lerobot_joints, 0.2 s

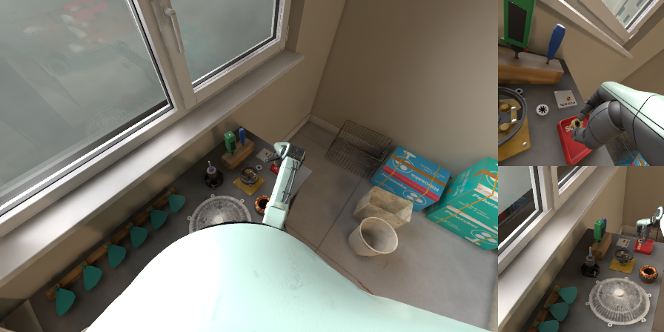R joints 27 21 77 14 -62 -23, 672 -230 93, 1 1 -100, 99 -12 1, 7, tips 20 38 148, 21 75 150, 9 54 76, -13 52 67. Torso joints 766. Base. Head -8 56. Camera 101 -9 935, 56 -7 -83, -13 -99 0
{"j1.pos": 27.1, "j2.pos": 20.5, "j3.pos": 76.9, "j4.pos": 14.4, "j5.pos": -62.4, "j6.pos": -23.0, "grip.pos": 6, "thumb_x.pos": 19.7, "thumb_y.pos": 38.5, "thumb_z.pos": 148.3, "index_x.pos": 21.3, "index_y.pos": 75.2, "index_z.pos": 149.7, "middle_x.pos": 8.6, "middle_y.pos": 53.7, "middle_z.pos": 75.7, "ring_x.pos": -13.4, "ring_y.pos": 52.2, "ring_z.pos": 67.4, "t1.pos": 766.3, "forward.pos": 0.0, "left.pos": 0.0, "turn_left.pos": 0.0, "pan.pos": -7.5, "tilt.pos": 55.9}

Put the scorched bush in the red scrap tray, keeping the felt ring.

{"j1.pos": 27.1, "j2.pos": 22.3, "j3.pos": 72.6, "j4.pos": 8.3, "j5.pos": -57.9, "j6.pos": -13.5, "grip.pos": 0, "thumb_x.pos": 21.1, "thumb_y.pos": 54.1, "thumb_z.pos": 143.5, "index_x.pos": 23.8, "index_y.pos": 59.3, "index_z.pos": 144.8, "middle_x.pos": 8.5, "middle_y.pos": 53.8, "middle_z.pos": 76.2, "ring_x.pos": -13.4, "ring_y.pos": 52.3, "ring_z.pos": 67.4, "t1.pos": 766.3, "forward.pos": 0.0, "left.pos": 0.0, "turn_left.pos": 0.0, "pan.pos": -7.7, "tilt.pos": 56.0}
